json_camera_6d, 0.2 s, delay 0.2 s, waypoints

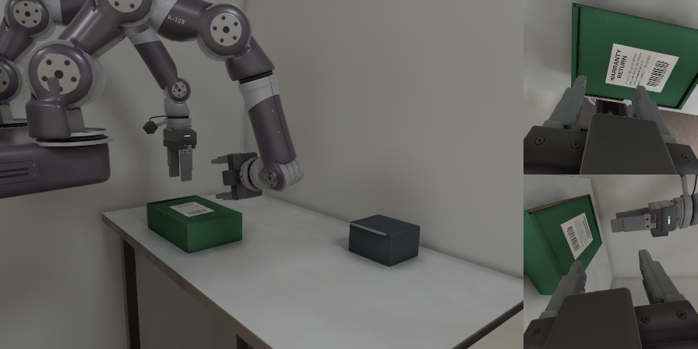R -95 9 968, -61 7 79, -13 -99 -1, 70. L -221 -1 1120, 0 98 19, 61 15 -78, 62. Base. Camera 375, 0 -98 -19
{"right": {"position": [-0.095, 0.009, 0.968], "rotation": [-0.784, 0.108, -0.611, -0.125, -0.992, -0.014], "gripper": 0.070}, "left": {"position": [-0.221, -0.001, 1.120], "rotation": [0.794, -0.114, 0.597, 0.608, 0.151, -0.779], "gripper": 0.062}, "base": [0.000, 0.000, 0.000]}

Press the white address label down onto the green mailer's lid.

{"right": {"position": [-0.094, 0.010, 0.968], "rotation": [-0.790, 0.105, -0.604, -0.124, -0.992, -0.011], "gripper": 0.070}, "left": {"position": [-0.258, -0.030, 1.158], "rotation": [0.795, -0.112, 0.596, 0.606, 0.158, -0.780], "gripper": 0.072}, "base": [0.000, 0.001, 0.000]}
